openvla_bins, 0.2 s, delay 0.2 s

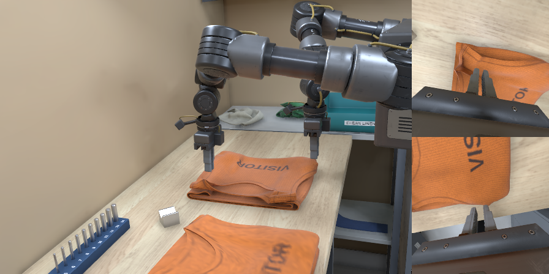R 332 50 1288, 8 95 32, 37 -32 87, 15. L 10 89 1272, 3 94 34, 37 -33 87, 8. Base. Camera 1470, -8 -94 -32

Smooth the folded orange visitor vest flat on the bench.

128 128 128 128 128 128 35 120 134 123 128 128 128 1 128 128 128
